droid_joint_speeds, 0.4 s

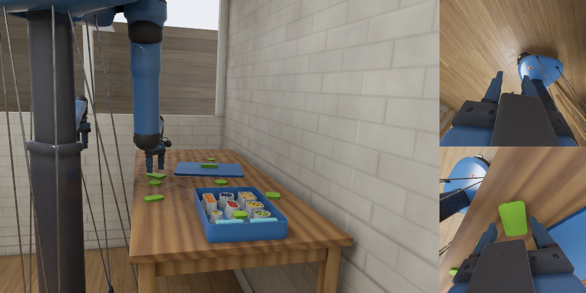R joints -32 0 101 0 -101 -56, 383 -28 40, 0 0 -100, 100 -4 0, 72. L joints 36 -5 119 0 -114 -36, 329 399 108, 0 0 -100, 0 -100 0, 42. Torso joints 788. Base. Camera -833 -949 434, 89 43 -18, 44 -90 4

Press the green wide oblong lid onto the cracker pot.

[0.00, 0.00, -0.01, 0.00, 0.01, 0.00, 0.23, 0.00, 0.00, 0.00, 0.00, 0.00, 0.00, 0.55, 0.000, 0.000, 0.000, 0.000]
